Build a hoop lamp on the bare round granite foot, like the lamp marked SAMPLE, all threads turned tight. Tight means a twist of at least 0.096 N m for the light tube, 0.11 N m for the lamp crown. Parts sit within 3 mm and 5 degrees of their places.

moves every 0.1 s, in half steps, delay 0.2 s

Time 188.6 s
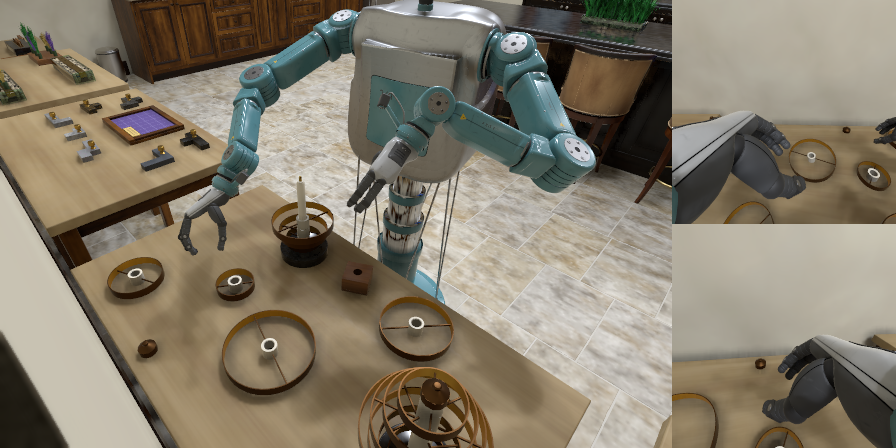C539 R429652414518582446405500470045t515517624i521577625m504577625e442592516 L516610413448584511521500598046t515483624i521423626m504423626e616596430

B501453574
B501455571
B500458566
B500462559
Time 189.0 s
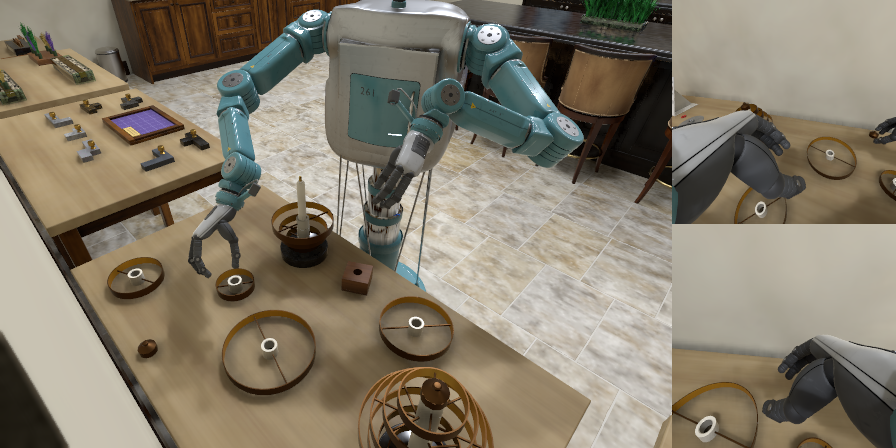C539 R440652400528582450413500451045t515517624i521577625m504577625e434592504 L525610416446584501501500600046t515483624i521423626m504423626e620596450

B500467551
B500474542
B500481531
B500489518
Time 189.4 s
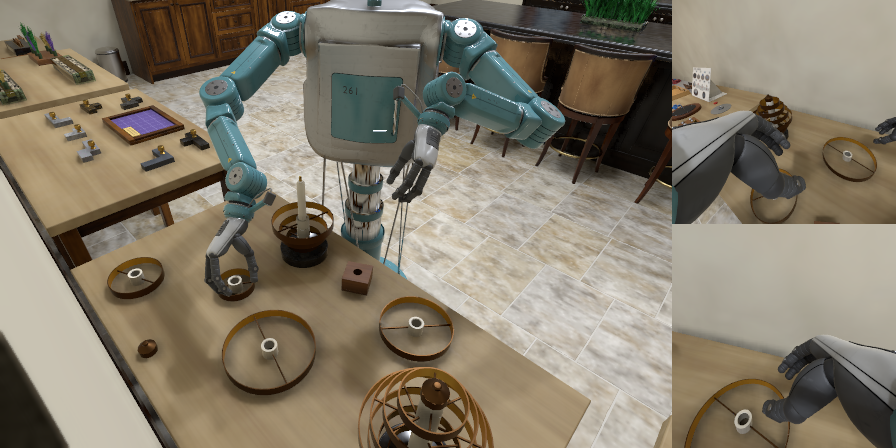C539 R454652388538582457425500434045t515517624i521577625m504577625e427592488 L534610421447584490481500598046t515483624i521423626m504423626e620596475

hold
hold
hold
hold
